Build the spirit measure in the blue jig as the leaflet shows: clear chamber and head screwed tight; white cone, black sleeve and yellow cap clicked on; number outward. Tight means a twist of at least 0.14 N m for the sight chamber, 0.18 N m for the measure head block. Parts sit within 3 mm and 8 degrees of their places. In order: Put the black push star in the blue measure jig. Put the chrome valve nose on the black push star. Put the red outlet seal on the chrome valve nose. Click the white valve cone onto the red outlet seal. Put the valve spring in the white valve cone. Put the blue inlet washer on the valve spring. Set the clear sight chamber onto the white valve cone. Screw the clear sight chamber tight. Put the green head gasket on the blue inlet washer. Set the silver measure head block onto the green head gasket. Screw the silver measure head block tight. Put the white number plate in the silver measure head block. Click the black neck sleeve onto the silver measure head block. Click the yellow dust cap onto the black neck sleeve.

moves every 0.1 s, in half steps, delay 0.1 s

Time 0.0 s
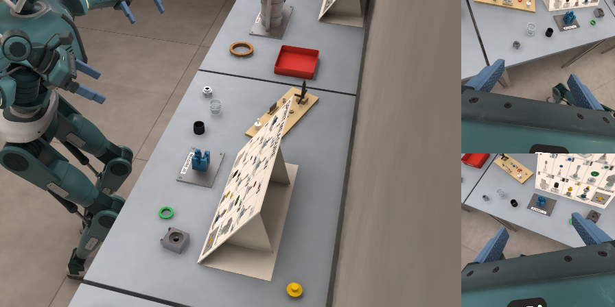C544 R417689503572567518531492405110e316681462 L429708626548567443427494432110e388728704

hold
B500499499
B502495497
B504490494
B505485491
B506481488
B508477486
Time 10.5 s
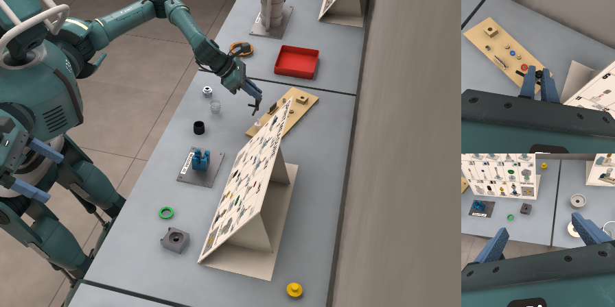C544 R408689425574567499506492400110e300681410 L519734552572569497496500400011e444690619

L424502427500496500500e527482453
L424504427500496500500
L426510428500496500500
L428518430502496501500
L429524431500496503500e531498421
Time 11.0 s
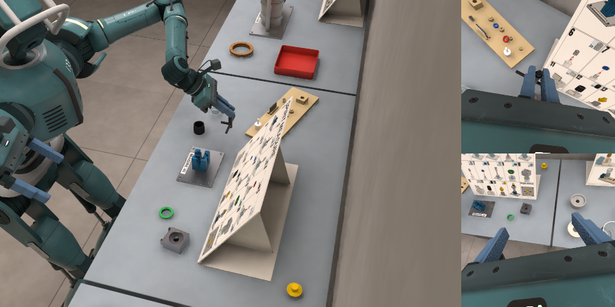C544 R408689425574567499506492400110e300680410 L496735530572569500501500400011e453687602

L430524434499496502500e526498420
L435522440500496500500
L450518453
L470514470500498500500
L485506487
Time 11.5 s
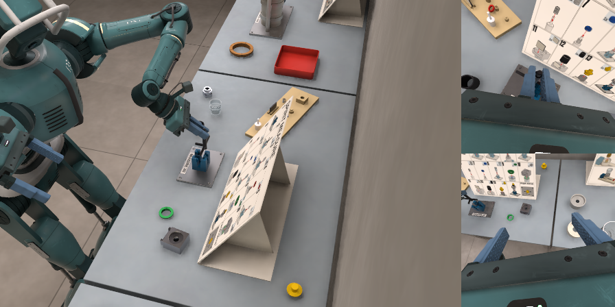C544 R408689425574567499506492400110e300681410 L481740515572570503504500400011e458687586

hold
hold
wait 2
L499502502
L498508506
L498512506
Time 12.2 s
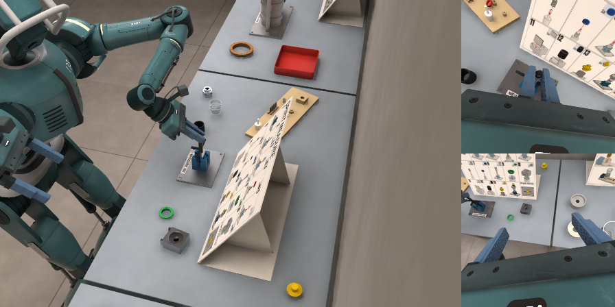C544 R408689425574567499506492400110e300681410 L479741514572570503504500400011e459688583

L498518503
L499526502
L500534500
L500540500
L500540500
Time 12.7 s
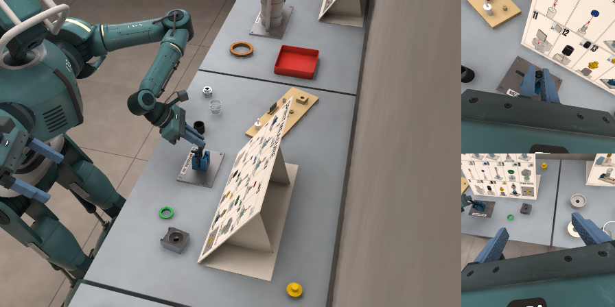C544 R408689425574567499506492400110e300681410 L478749515572570503504500400011e459693583

L500534500
L500524500e500506493
L500514500
hold
L500500500
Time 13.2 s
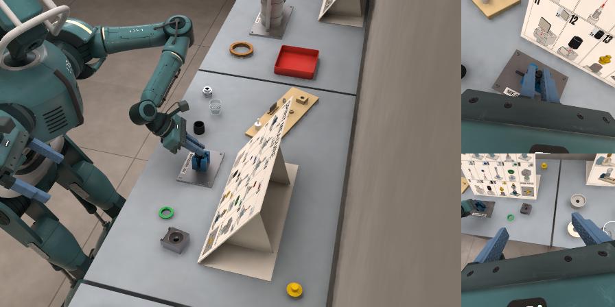C544 R408689425574567499506492400110e300681410 L478755515572570503504500400011e460695582

hold
hold
L500500500500500500525
hold
hold
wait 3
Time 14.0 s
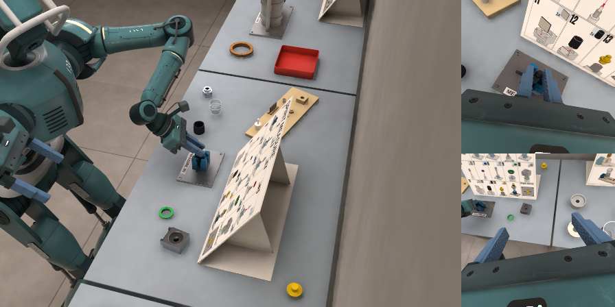C544 R408689425574567499506492400110e300681410 L478755515572570503504500400026e460695582

hold
hold
L500496500
L497486500
L494468501
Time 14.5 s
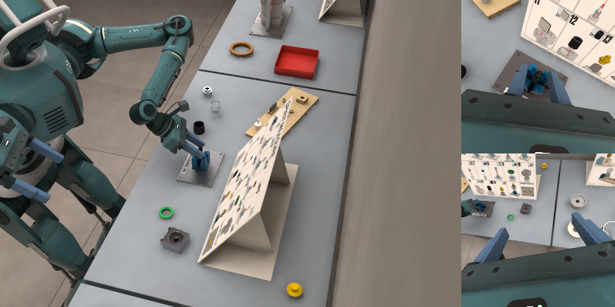C544 R408689425574567499506492400110e300681410 L478755515572570503504500400036e460695582

L495452504
L500448520500502500500
L508456543500504500500
L519468566502506501514
L526478583500508503500e464488607
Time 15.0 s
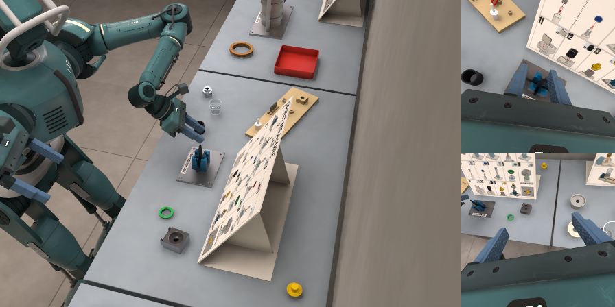C544 R408689425574567499506492400110e300681410 L479742523572570501501500400041e456689594

L531482592499510502500e448492618
L531484597500510500500e436502622
L529484596502510501500e427514613
L527486595502510501500e419516604
L517494595500508500500e413522592
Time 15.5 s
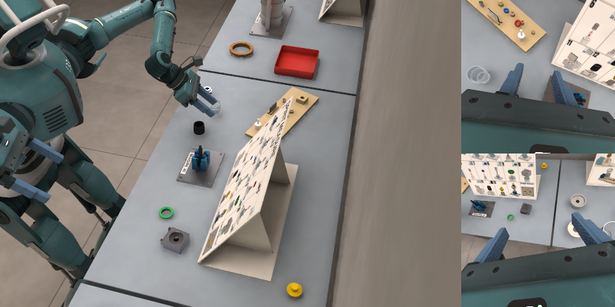C544 R408689425574567499506492400110e300681410 L487738546570571495493500400050e443689621

L501510593500508500500e407532583
L485524591500508500500
L471536590502508501500
L465542588502508501500
L463544587500506500500
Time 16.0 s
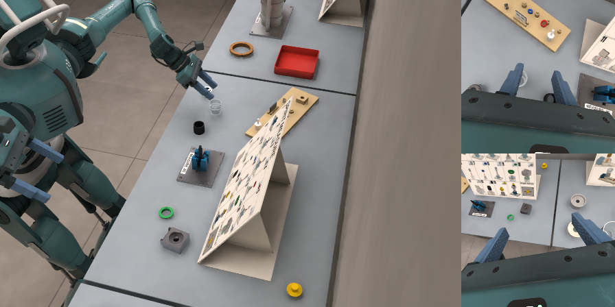C544 R408689425574567499506492400110e300681410 L484744571569571489484500401050e415698643

L461544588500506500500
L461544588500508500500e368532515
L462544586500508500500e373524504
L463542584500508500500e389512493
L468536571502506501500e414498492
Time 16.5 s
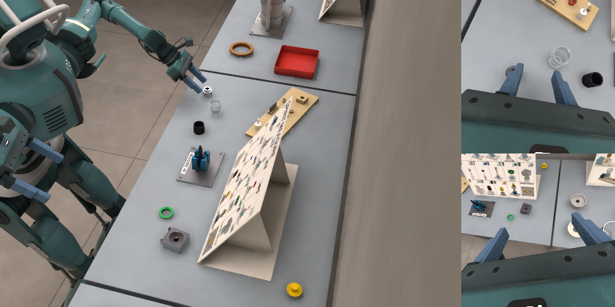C544 R408689425574567499506492400110e300681410 L473755595569571484478499403050e380707650

L479524549e449498492
L490514527500502500500e474496495
L496506512
hold
L500500500
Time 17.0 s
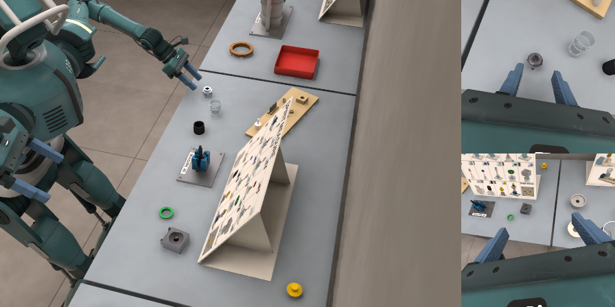C544 R408689425574567499506492400110e300681410 L469760604568571482475500403050e366707648

hold
L506500499502500501497
L513502499500500503497
L524506498501500506500
L535516496502500507500
L537524497502500507500
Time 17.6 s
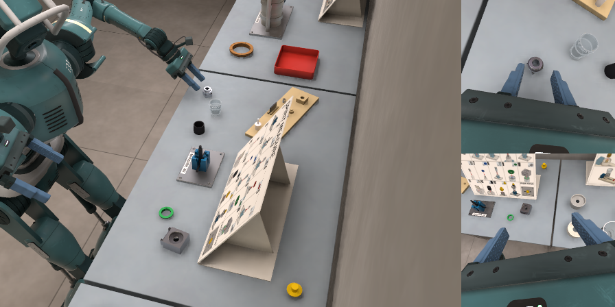C544 R408689425574567499506492400110e300681410 L474762604566573483475500403047e374706649

L528528498501500506500
L517526497502500504500
L506518499
L502510501
hold
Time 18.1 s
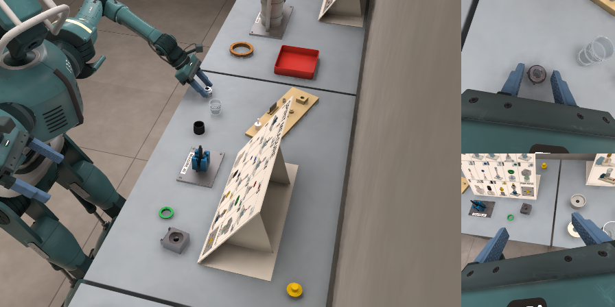C544 R408689425574567499506492400110e300681410 L478767603563576484475500403047e382705650

hold
L500500500500500500480
hold
hold
hold
L500500500500500500493
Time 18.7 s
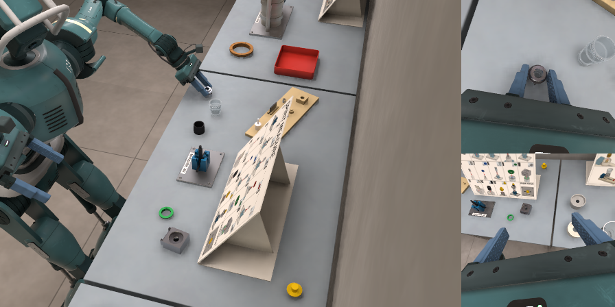C544 R408689425574567499506492400110e300681410 L479768604563576484475500403031e382705650

hold
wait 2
L500490497
L499480494
L500466480500504500500
L500452463499508502500
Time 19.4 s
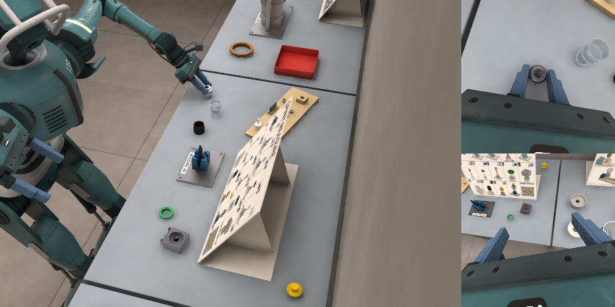C544 R408689425574567499506492400110e300681410 L478765603563576484475500403031e382705650

L499446440500514503500
L500446423502518504500
L500446416502520504500
L499444413500520503500
L499444413499520502500
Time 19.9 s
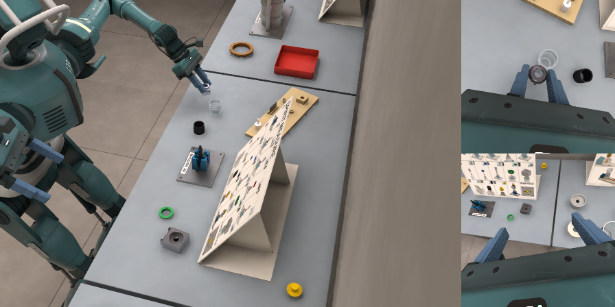C544 R408689425574567499506492400110e300681410 L478749582557578474459500409031e394703649

L499446413500520500500
L499448413502520501500
L498452412499520502500
L499468407499522502500e575472468
L498486404500522500500
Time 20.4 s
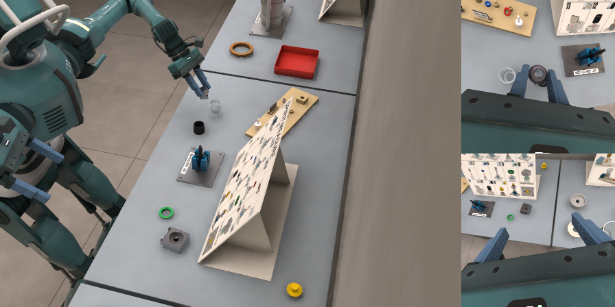C544 R408689425574567499506492400110e300681410 L478736557550579464442500419031e415698643

L499500403498522499500
L497514399497524498500
L498516397497524498500e575484441
L498516397497524498500e571486440
L498514402497522498500e564492440
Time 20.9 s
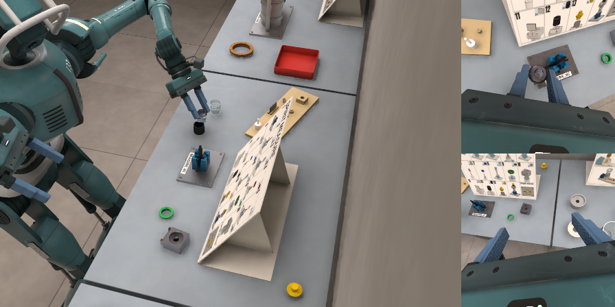C544 R408689425574567499506492400110e300681410 L477739530542578453425500434031e436693628

L499514410495520496500e555498439
L500510433497516498500
L499506457497510498500
L500502480
hold
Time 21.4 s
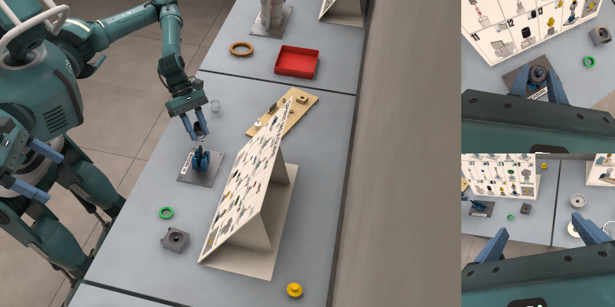C544 R408689425574567499506492400110e300681410 L477741514537576446418500443031e445693618

hold
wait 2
L500502500501502498500
L498504499
L498512499
L498518499
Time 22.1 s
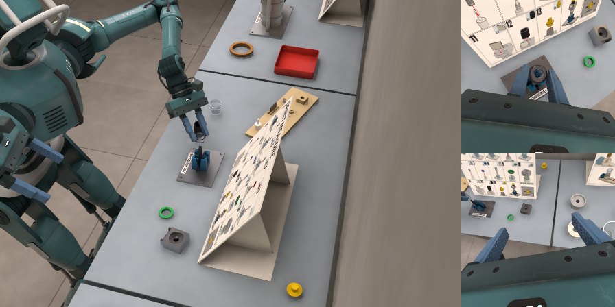C544 R408689425574567499506492400110e300681410 L477742513537575446417500444031e446694617

L498526499
L500530500
L500536500
L500538500
L500536500
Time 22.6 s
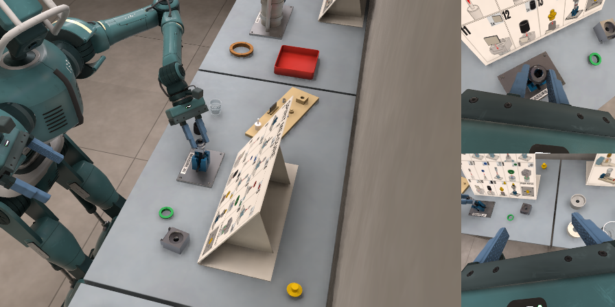C544 R408689425574567499506492400110e300681410 L477749513537576446417500444031e446697617

L500532500e502510497
L500522500
L500510500
L499504502
hold
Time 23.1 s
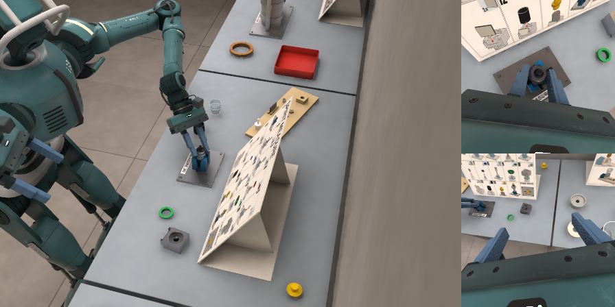C544 R408689425574567499506492400110e300681410 L477757513537575446417501444031e447700616

L500502500
L500502500
L500502500502500501517
hold
hold
hold
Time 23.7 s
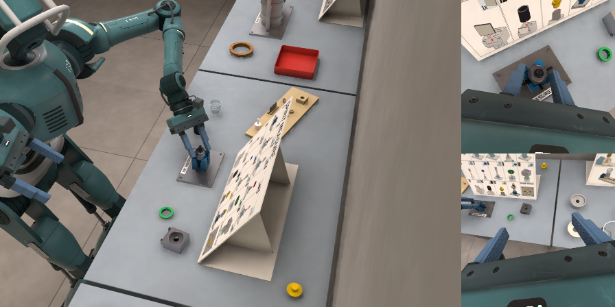C544 R408689425574567499506492400110e300681410 L477757513537576446417501444048e447700616

hold
L496492505
L493484512
L489474522498500499500
L489466529
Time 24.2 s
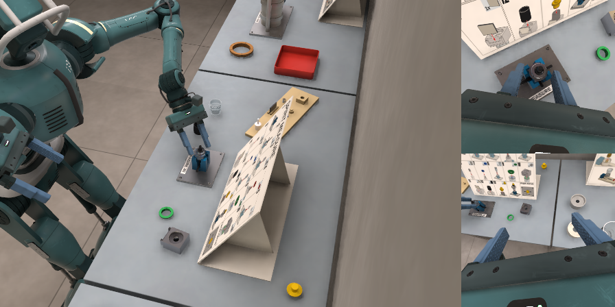C544 R408689425574567499506492400110e300681410 L475754516537575446417501444048e445699619

L506468539496500499500
L530476547494502498503
L554486555492502494500
L572494558490502493500e462500539
L578498560488502493500
